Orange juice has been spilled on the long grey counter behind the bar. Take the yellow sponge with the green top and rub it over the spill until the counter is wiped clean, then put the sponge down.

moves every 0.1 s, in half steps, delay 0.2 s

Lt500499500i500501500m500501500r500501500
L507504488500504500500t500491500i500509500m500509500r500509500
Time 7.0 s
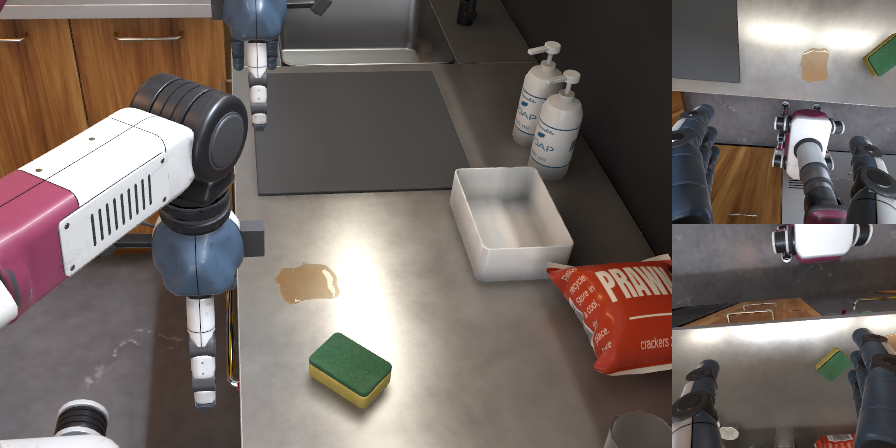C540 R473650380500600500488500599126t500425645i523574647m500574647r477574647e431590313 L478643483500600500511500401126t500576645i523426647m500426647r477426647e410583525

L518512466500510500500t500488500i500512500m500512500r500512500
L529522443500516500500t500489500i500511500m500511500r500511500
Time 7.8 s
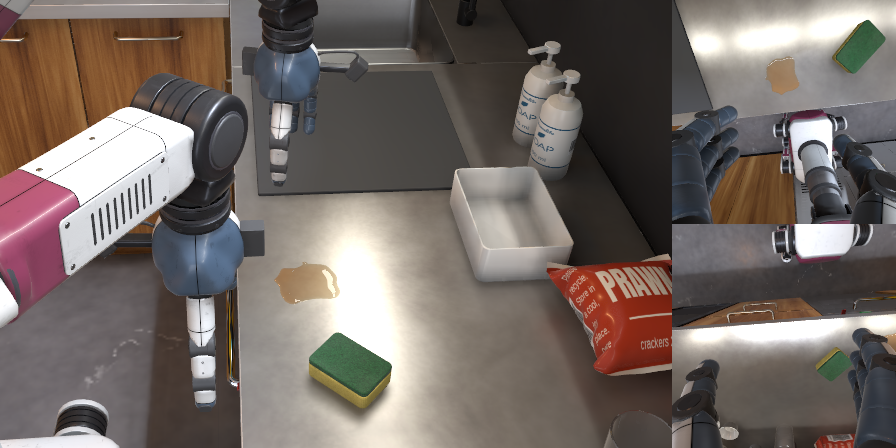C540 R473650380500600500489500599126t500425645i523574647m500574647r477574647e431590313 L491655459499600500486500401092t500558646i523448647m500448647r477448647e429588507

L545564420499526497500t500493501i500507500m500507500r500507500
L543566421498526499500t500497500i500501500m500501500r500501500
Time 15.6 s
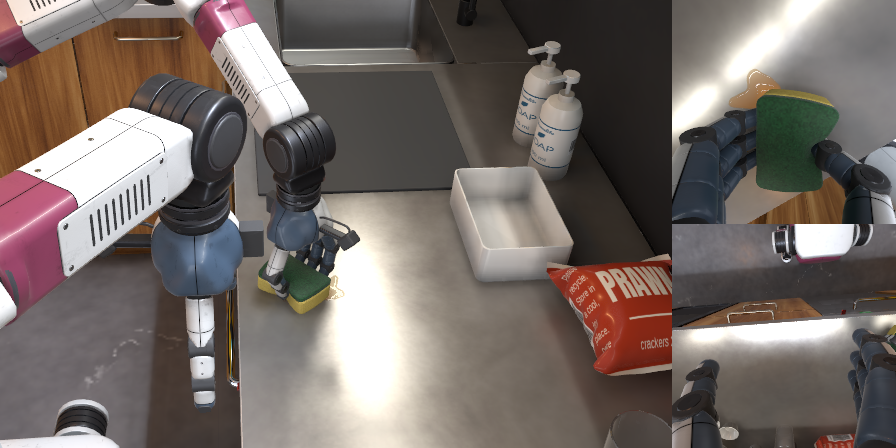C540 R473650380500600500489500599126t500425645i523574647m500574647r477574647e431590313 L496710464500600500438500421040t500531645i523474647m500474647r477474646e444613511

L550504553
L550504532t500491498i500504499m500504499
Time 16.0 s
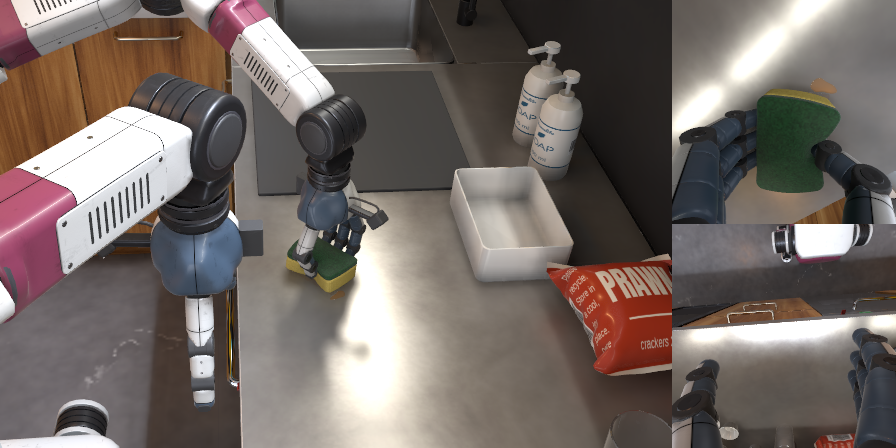C540 R473650380500600500489500599126t500425645i523574647m500574647r477574647e431590313 L506710474500600500438500421039t500531645i523474647m500474647r477474646e445619513

L489502449
L469502439e505488480
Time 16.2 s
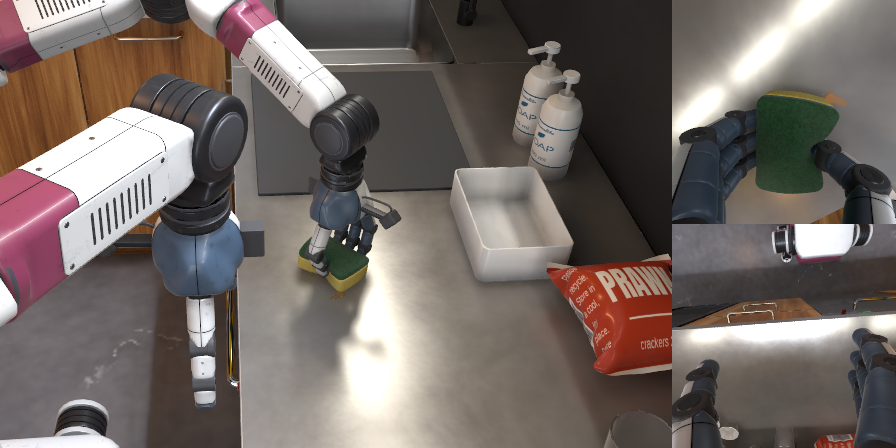C540 R473650380500600500488500599126t500425645i523574647m500574647r477574647e431590313 L508710472500600500439500421038t500530645i523474647m500474647r477474646e446619510

L457502439
L453502442
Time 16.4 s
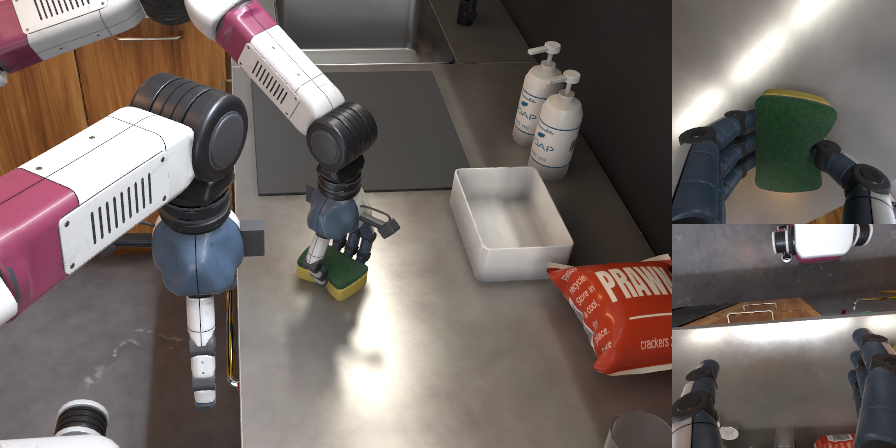C540 R473650380500600500488500599126t500425645i523574647m500574647r477574647e431590313 L505710466500600500438500421038t500529645i523474647m500474647r477474646e446618508

L456502446
L462502454
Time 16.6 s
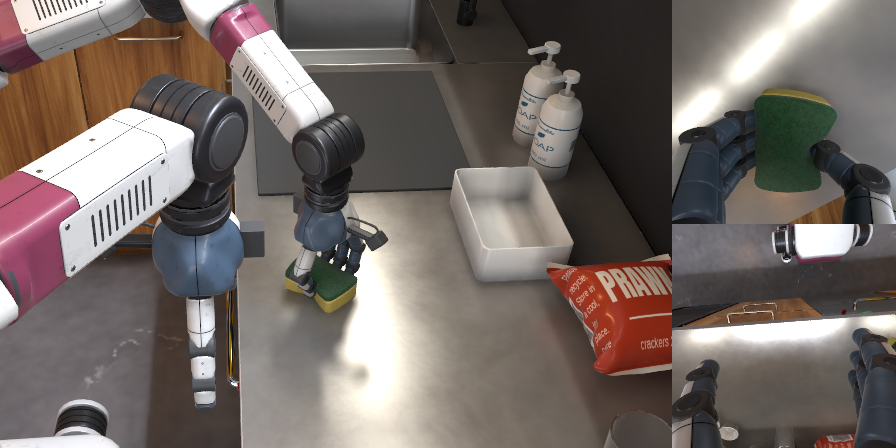C540 R474650380500600500489500599126t500425645i523574647m500574647r477574647e431590313 L500710459501600500438501421038t500529645i523474647m500474647r477474646e446616506

L478502471
L490502489
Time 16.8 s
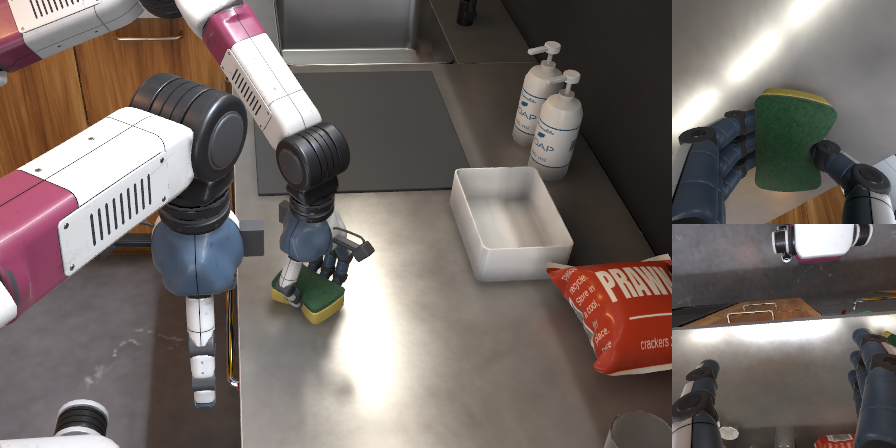C540 R473650380500600500489500599126t500425645i523574647m500574647r477574647e431590313 L496710455501600500438501421038t500529645i523474647m500474647r477474646e446614504

hold
L498502499
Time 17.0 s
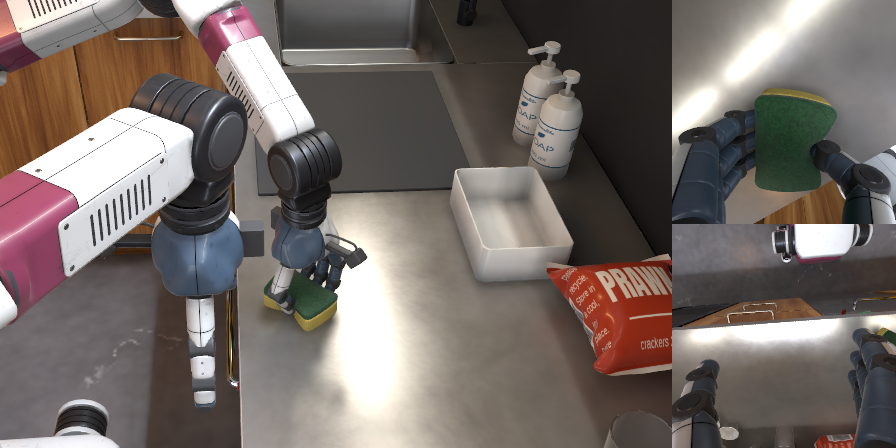C540 R473650380500600500489500599126t500425645i523574647m500574647r477574647e431590313 L495710453501600500438501421038t500529645i523474647m500474647r477474646e446613503

hold
L500498496
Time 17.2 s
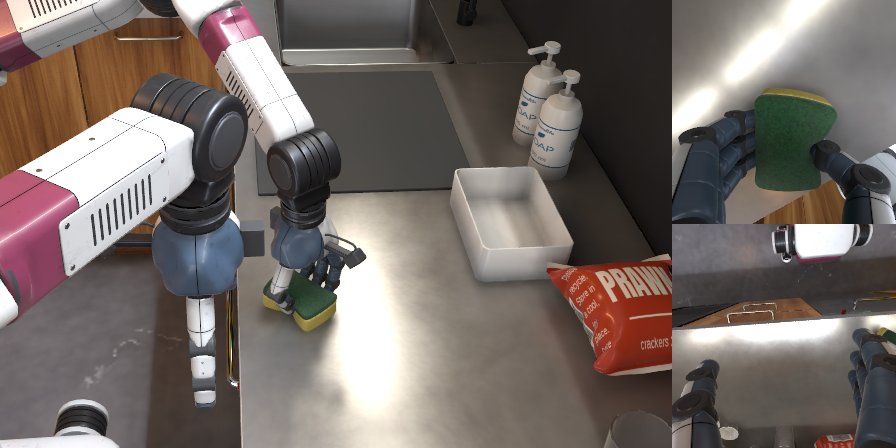C540 R473650380500600500489500599126t500425645i523574647m500574647r477574647e431590313 L495710453501600500438501421038t500529645i523474647m500474647r477474646e446613503

L504480489
L512464477e500492488
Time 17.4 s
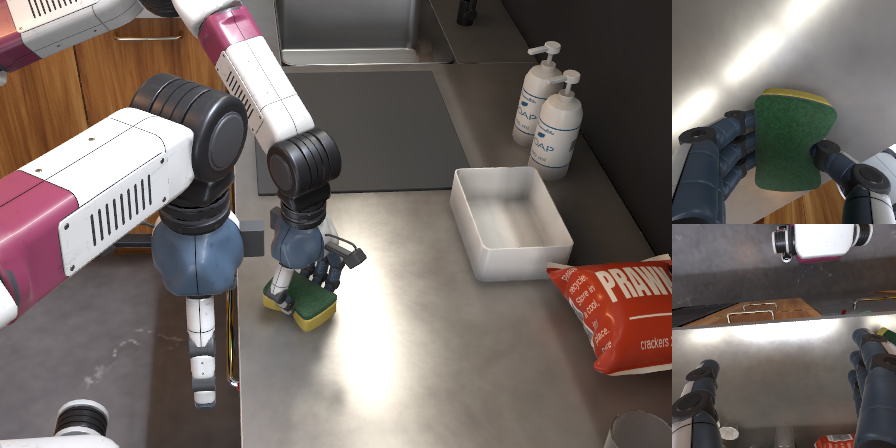C540 R473650380500600500489500599126t500425645i523574647m500574647r477574647e431590313 L495710453500600500438500421038t500529645i523474647m500474647r477474646e446613503

L524458456t500493499e510502468
L533464436
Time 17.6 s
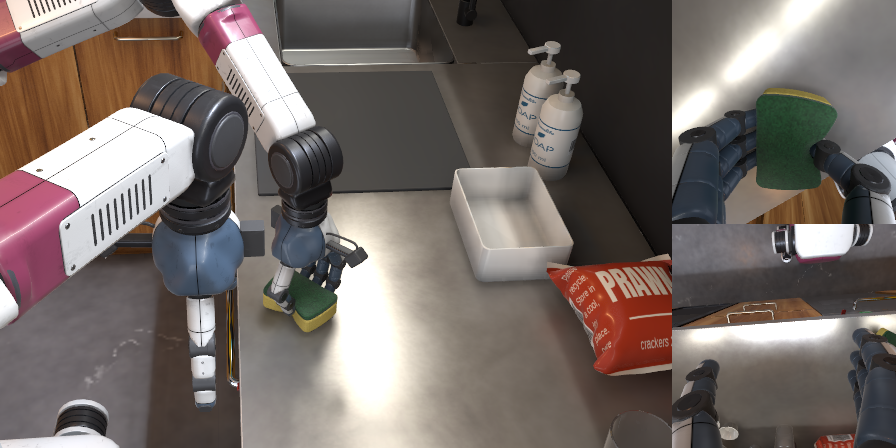C540 R473650380500600500488500599126t500425645i523574647m500574647r477574647e431590313 L496706451500600500438500421038t500529645i523474647m500474647r477474646e446612501

L543476421
L546492416
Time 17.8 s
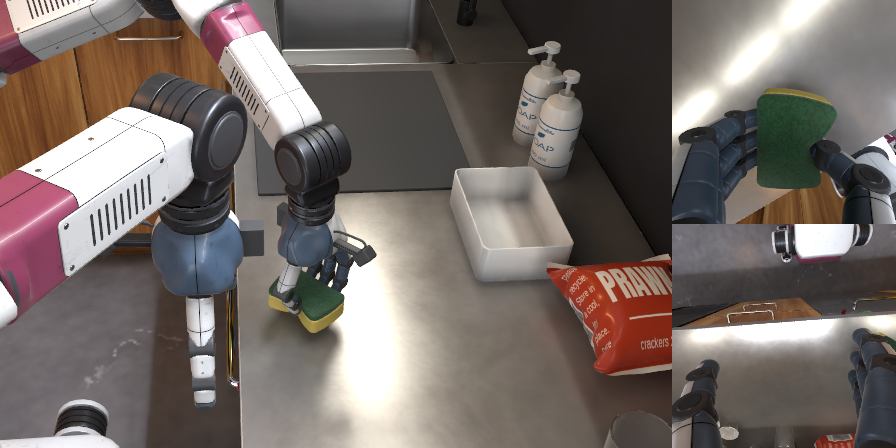C540 R473650380500600500489500599126t500425645i523574647m500574647r477574647e431590313 L500702444500600500438500421039t500530645i523474647m500474647r477474646e448613496

L547508414
L543520421
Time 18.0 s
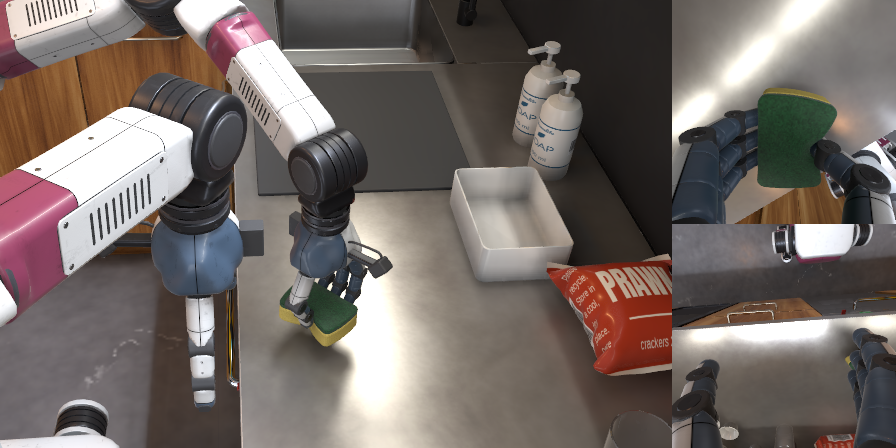C540 R473650380500600500489500599126t500425645i523574647m500574647r477574647e431590313 L504701435500600500438500421039t500530645i523474647m500474647r477474646e450616487

L532530438
L522534459m500504499
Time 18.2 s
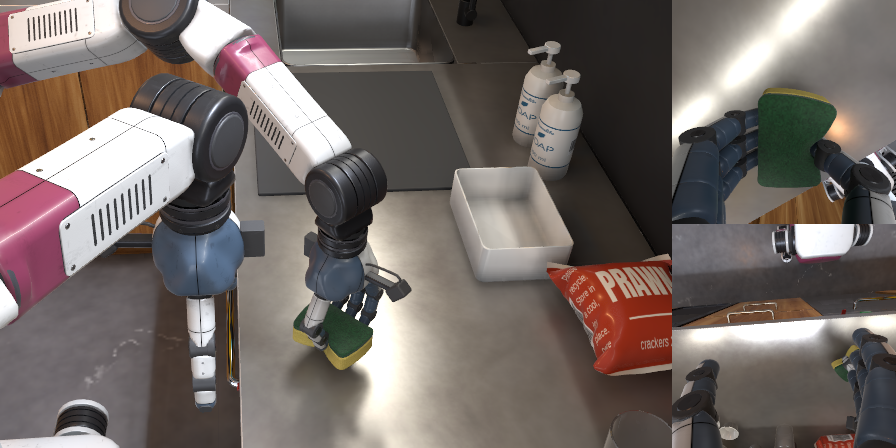C540 R473650380500600500489500599126t500425645i523574647m500574647r477574647e431590313 L509703427499600500438500421039t500530645i523474647m500474647r477474646e452621477

L512530479t500493498e505536475
L507520492
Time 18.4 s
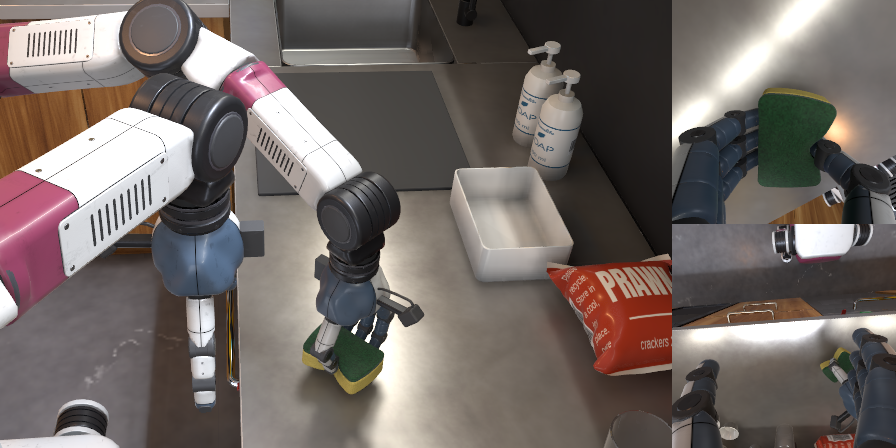C540 R473650380500600500489500599126t500425645i523574647m500574647r477574647e431590313 L511706422499600500438500421039t500530645i523474647m500474647r477474646e453626470

L503510499
Lt500492498
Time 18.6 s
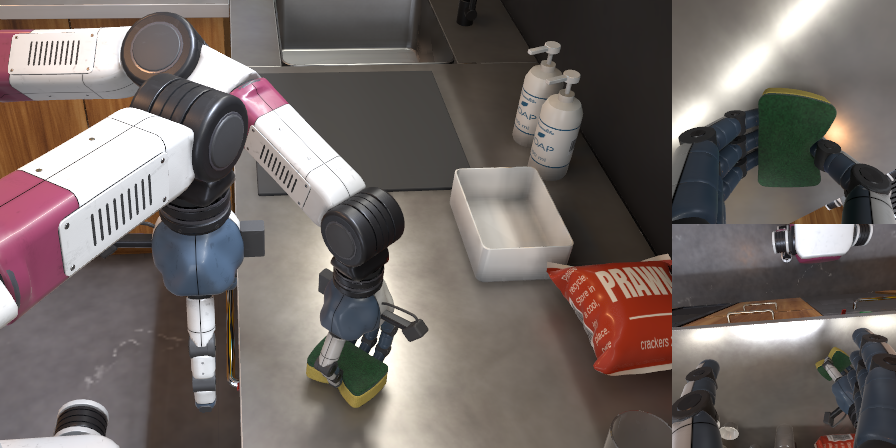C540 R473650380500600500489500599126t500425645i523574647m500574647r477574647e431590313 L512709421500600500438500421039t500530645i523474647m500474647r477474646e453629469

Lt500491498r500505499
L500500500m500505499
